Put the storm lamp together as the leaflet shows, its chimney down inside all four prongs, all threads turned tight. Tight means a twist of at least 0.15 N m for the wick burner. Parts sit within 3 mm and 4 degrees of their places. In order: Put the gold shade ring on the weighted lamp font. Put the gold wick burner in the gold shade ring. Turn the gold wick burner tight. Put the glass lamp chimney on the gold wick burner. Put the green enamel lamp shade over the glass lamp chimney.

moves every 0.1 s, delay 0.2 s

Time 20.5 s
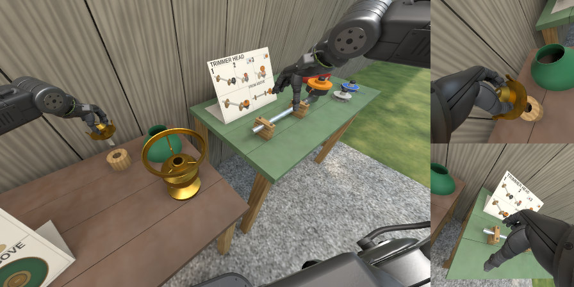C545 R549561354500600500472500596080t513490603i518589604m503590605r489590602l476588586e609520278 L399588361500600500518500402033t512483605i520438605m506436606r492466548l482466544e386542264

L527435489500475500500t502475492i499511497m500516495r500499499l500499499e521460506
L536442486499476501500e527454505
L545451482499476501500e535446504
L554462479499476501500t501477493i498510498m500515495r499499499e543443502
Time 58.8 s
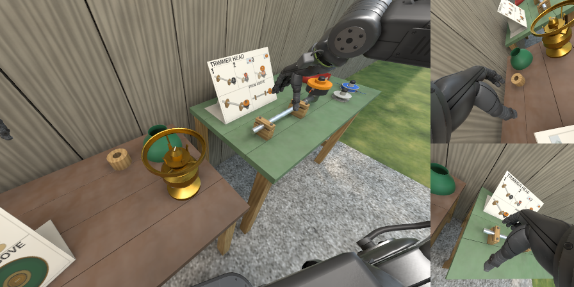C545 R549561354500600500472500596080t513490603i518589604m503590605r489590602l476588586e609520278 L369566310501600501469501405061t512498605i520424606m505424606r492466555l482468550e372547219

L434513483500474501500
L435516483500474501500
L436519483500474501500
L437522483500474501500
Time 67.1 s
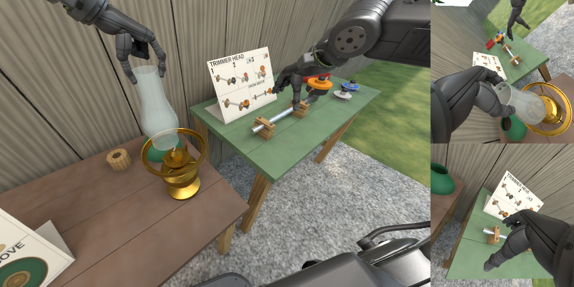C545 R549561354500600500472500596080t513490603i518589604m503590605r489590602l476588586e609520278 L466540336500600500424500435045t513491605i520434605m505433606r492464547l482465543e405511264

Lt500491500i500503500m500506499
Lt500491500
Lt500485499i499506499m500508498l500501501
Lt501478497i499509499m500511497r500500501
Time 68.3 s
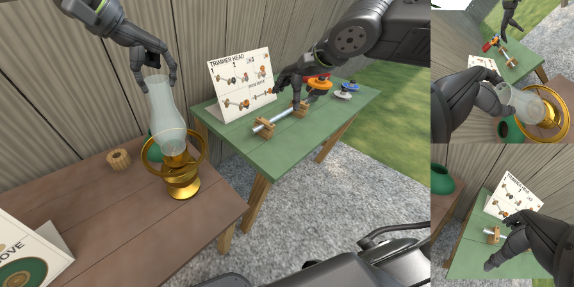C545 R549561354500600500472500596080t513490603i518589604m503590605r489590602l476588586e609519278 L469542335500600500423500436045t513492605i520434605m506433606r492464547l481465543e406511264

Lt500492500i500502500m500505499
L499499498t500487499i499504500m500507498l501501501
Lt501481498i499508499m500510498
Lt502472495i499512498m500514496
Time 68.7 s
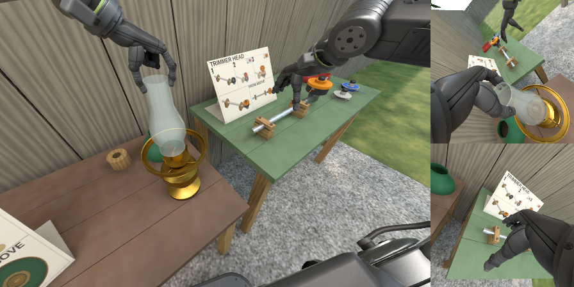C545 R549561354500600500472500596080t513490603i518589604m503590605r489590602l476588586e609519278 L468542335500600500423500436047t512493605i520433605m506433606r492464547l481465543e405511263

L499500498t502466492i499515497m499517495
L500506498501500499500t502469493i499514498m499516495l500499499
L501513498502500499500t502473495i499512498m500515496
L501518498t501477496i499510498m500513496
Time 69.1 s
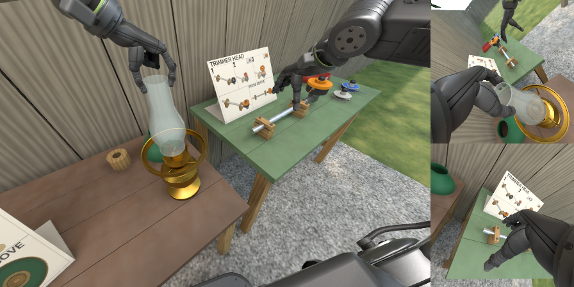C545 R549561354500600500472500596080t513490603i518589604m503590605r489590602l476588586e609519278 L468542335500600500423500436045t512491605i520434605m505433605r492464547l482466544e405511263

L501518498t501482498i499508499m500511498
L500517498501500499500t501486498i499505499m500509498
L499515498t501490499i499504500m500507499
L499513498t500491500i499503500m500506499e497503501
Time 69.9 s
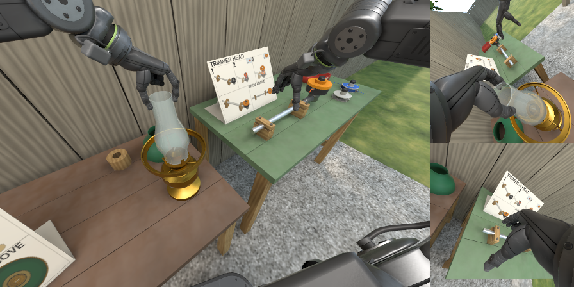C545 R549561354500600500472500596080t513490603i518589604m503590605r489590602l476588586e609520278 L469553335501600502423502436047t513492605i520433606m505433606r492464547l482465543e402514264

L499502498t502468493i499514498r499500500
Lt502473495i499512498m499515496l500499499
Lt501477497i498510499m499513497
Lt501483498i499507499m500511498r500500499
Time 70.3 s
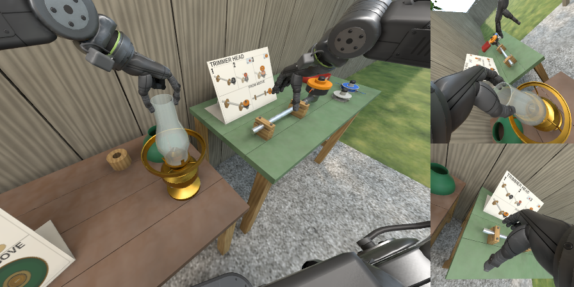C545 R549561354500600500472500596080t513490603i518589604m503590605r489590602l476588586e609520278 L469554335501600502423502436045t513491605i520434605m506433605r491464548l481465543e402514264

Lt501487498i499505499m500509498
L499499499t501488499m500508498
hold
Lt500488499i499505500
Li499504500
Lt500492500i500503500m500504499
Lt500499500i500501500m500501500
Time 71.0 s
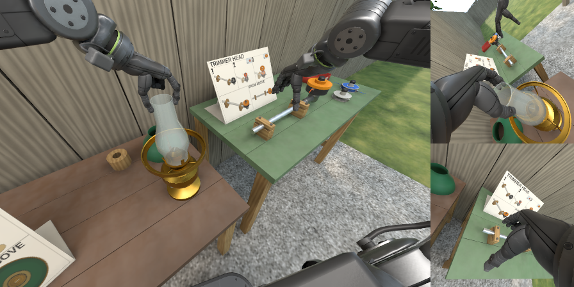C545 R549561354500600500472500596080t513490603i518589604m503590605r489590602l476588586e609520278 L469554335501600502423502436047t513493604i520434605m505433605r491464547l481465543e402514264

Lt500501500i500499500m500499500
Lt500501500i500498500m500498500
Lt500502500i500498500m500498500
Lt500503500i500497500m500498500
Lt500506500i500492500m500492500r500501502l500501502
Lt500504500i500492500r500501503l500501503
Lt500502500r500503504
Lr500501505l501501505
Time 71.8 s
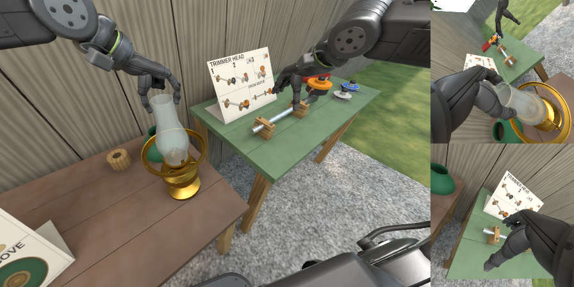C545 R549561354500600500472500596080t513490603i518589604m503590605r489590602l476588586e609520278 L469554335501600502423502436058t513498604i520427606m505427606r491465548l481465543e402514264

L500494498
L500481498501501501500r500500503l501500502
L496469503505503502500l500500501
L488465516511506504500r500500502l500500501
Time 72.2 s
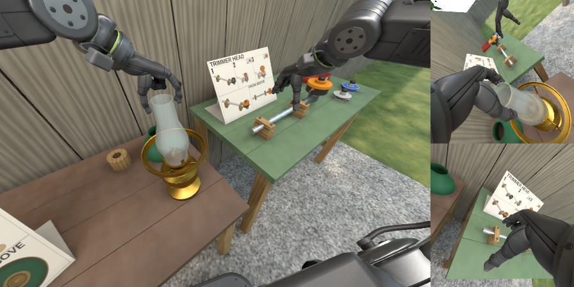C545 R549561354500600500472500596080t513490603i518589604m503590605r489590602l476588586e609520278 L469553335501600502423502436063t513499604i520423605m505423605r491466553l482467548e402514264

L478472530516509506500e503503506
L469486543520511508500e501511512
L464502550521511508500e498518515
L464519550522511508500l501501500e493526516
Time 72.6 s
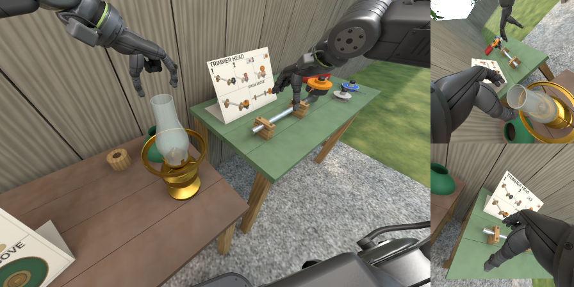C545 R549561354500600500472500596080t513490603i518589604m503590605r489590602l476588586e609520278 L465543342497599513418505442063t513499604i520423605m505423605r491466555l482466549e403514265

L466534547522511509500e489532515
L470548540523511509500e484536512
L474557534523512509500e482540509
L477563529523512509500l500500501e481543507
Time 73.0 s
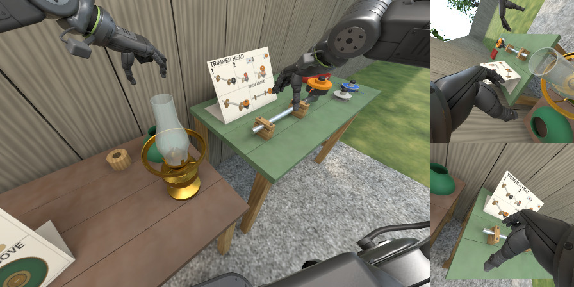C545 R549561354500600500472500596080t513490603i518589604m503590605r489590602l476588586e609520278 L454549359492593537411510455063t513499604i520423605m505423605r491466555l482467550e400523270

L479566526522512508500e483547507
L481567524522512508500
L481568524522511508500
L481568524523511509500
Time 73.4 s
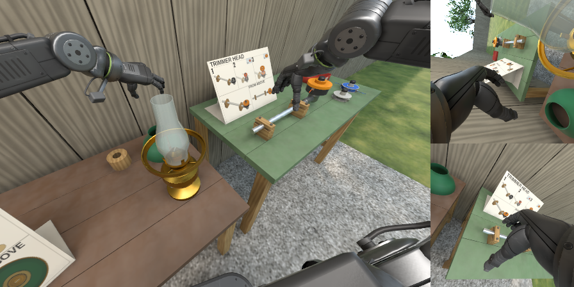C545 R549561354500600500472500596080t513490603i518589604m503590605r489590602l476588586e609520278 L446569370490580560405510470063t513499604i520423605m505423605r491466555l482467550e395537272

L481567524522511509500
L481565523522511508500e503576506
L482561522520510508500e510575504
L484554519518509507500e516569504
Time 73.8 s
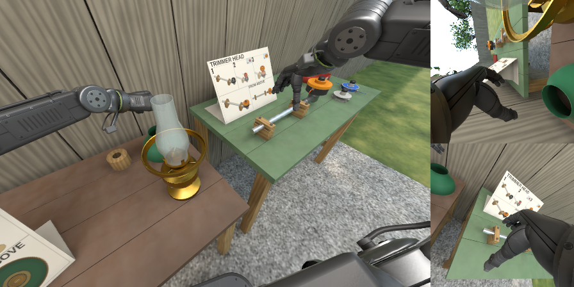C545 R549561354500600500472500596080t513490603i518589604m503590605r489590602l476588586e609520277 L441590379492562578401506485063t513499604i520423605m505423605r491466555l482467550e393559274

L487542514514507505500e517554503
L492526507e513535502
L496512502e507516501
hold
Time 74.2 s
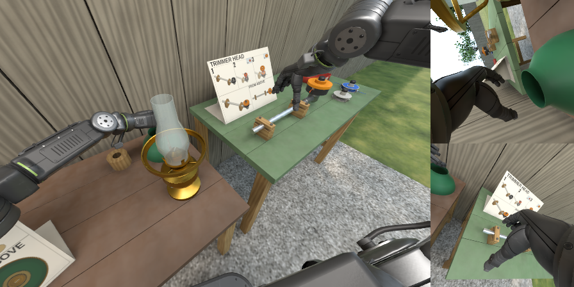C545 R549561354500600500472500596080t513490603i518589604m503590605r489590602l476588586e609520277 L436606385497546589400501496063t513499604i520423605m505423605r491466555l482467550e397578275

hold
hold
hold
Lt500502500i500496499m500499500
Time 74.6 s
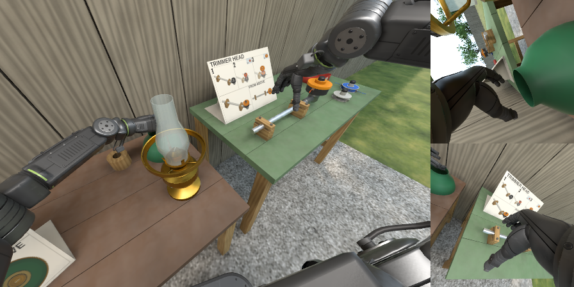C545 R549561354500600500472500596080t513490603i518589604m503590605r489590602l476588586e609520277 L435608386497544590400500497063t513499604i520423605m505423605r491466555l482467550e398579275

L500499499t500512499i500485496m500491498r500500508l500501503
Lt500523493i499474490m499483495r498485532l500497520
Lt499527487i498475488m498475490r496451541l496473537
Lt500521486i498480488m498477489r496428525l492438525
Lt500512490r499440506l491433503
Lm500490494r502469493l496453486
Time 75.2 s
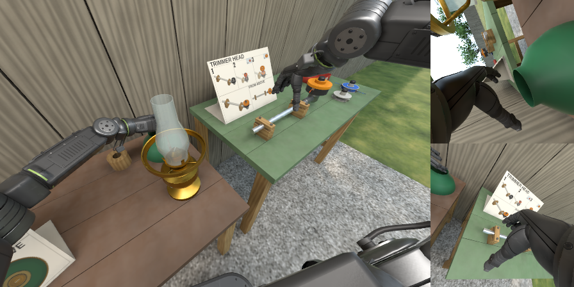C545 R549561354500600500472500596080t513490603i518589604m503590605r489590602l476588586e609520277 L435608386497544590400500497080t512523597i519398595m504403599r489442594l480458580e398579275

Lt500502498r502485492l500481487
Lt500499501i500502502m500501502r501499500l502498499
L499507499t500492506i500508506m500509507r500506506l503507507
L499517500t500489509i500513509m500513509r500511509l502510509
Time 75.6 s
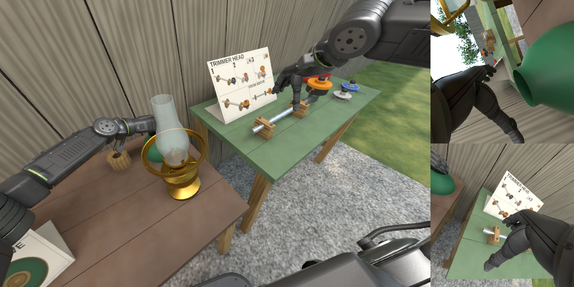C545 R549561354500600500472500596080t513490603i518589604m503590605r489590602l476588586e609520277 L435608386497544590400500497080t512531589i518390590m504390592r489393590l474398573e398579275

L499526500t500489508i500513509m500513508r500511508l501505504
L499530500t500492505i500506504m500506503r500506504l500504503
L499527500t500495503i500504503m500504503r500504502
L499522499t500496502i500501500m499500500
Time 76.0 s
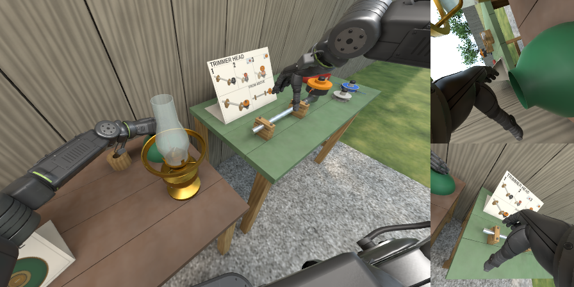C545 R549561354500600500472500596080t513490603i518589604m503590605r489590602l476588586e609520278 L435614386497544590400500497080t512520598i518403599m504403601r490403599l477406581e400584275

L501514499t500494502i500508503m500505502
L500507498t500505497i500502501m500501500
Lt501500500i500499500
Lt500486504i500504502m500503501
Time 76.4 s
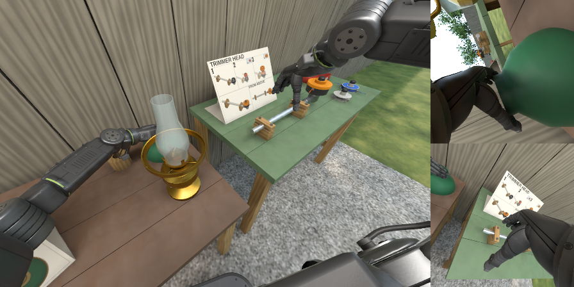C545 R549561354500600500472500596080t513490603i518589604m503590605r489590602l476588586e609520277 L435621387498544590400500497080t512514601i518408602m503406603r490406600l476408583e403588275

Lt500502499i500499500m500499500
Lt499500500i500501500
Lt500502500i500501501m500502502r500505502l500504503
Lt500492503i500508503m500509502r500510502l500508505
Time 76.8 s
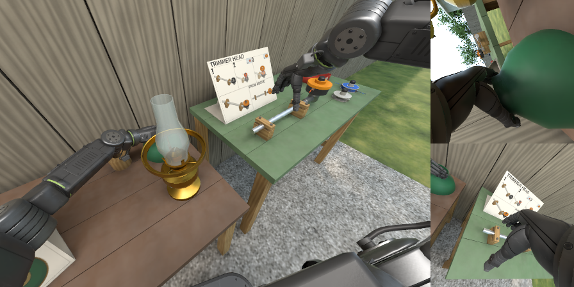C545 R549561354500600500472500596080t513490603i518589604m503590605r489590602l476588586e609520277 L435621387497544590400500497080t513511602i518408603m503407603r490406600l476408583e403588275

L500499499t500490503i500510503m500512502r500511502l500509505
Lt500496501i500501500m500500499r500503501l500503502
Lt500486502i500505501m500499500
Lt501471501i500512502m500503500r500497500
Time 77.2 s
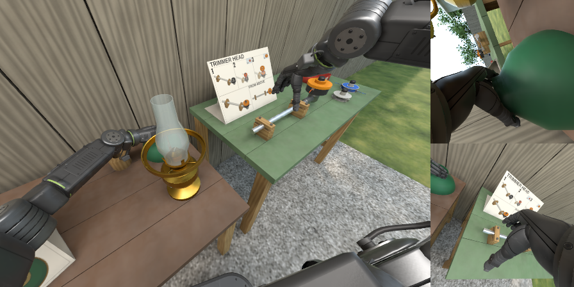C545 R549561354500600500472500596080t513490603i518589604m503590605r489590602l476588586e609520278 L435621387497544590400500497080t513508603i518413604m503414605r490415602l476416588e403588275

Lt501466500i500517503m500507501
Lt501468500i500521504m500511501
Lt501463500i499528504m500517501r500506500l501504502
Lr500508500l501506503
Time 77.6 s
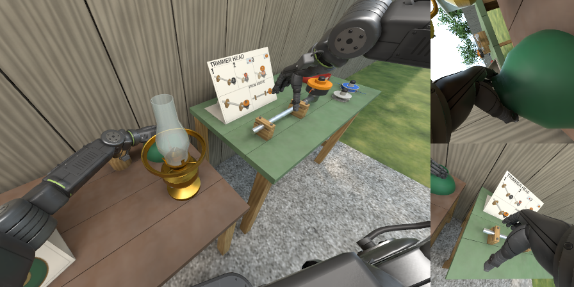C545 R549561354500600500472500596080t513490603i518589604m503590605r489590602l476588586e609520278 L435621387497544590400501497078t512502605i518411603m503412604r490413602l476414587e403588275

Lm500515501
hold
hold
L500490499
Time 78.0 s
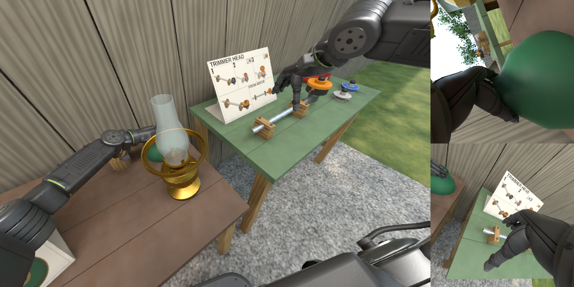C545 R549561354500600500472500596080t513490603i518589604m503590605r489590602l476588586e609520278 L435621387497544590400500497079t512504605i517412604m503413605r490420602l477420590e403588275

L501478498
L502458495501501500500e484474499
L503442492501502500500e480464498
L505431489500503500500e479457497
L506427488500503500500e482456497
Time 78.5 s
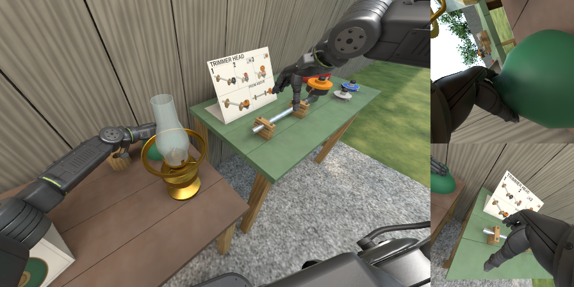C545 R549561354500600500472500596080t513490603i518589604m503590605r489590602l476588586e609520277 L436614386498544590400500497079t513504605i517412604m503413605r490421602l477420590e398581274

L507425487500504500500e485456497
L507425487e489458498
L507425487500504500500e492458497
L507425487
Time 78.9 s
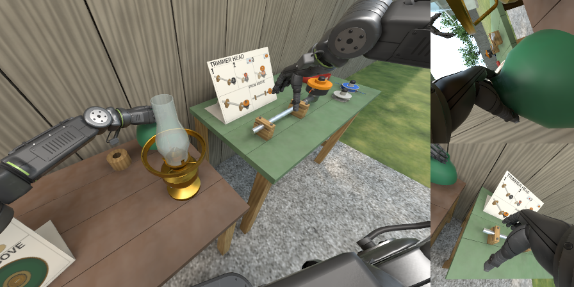C545 R549561354500600500472500596080t513490603i518589604m503590605r489590602l476588586e609520277 L437591383500544590400500500079t513504605i517413604m503413605r490421602l477420590e393567273

L506425487500503500500
L507425487500503500500
L507425487500503500500e504466500
L507425487500503500500e507464501
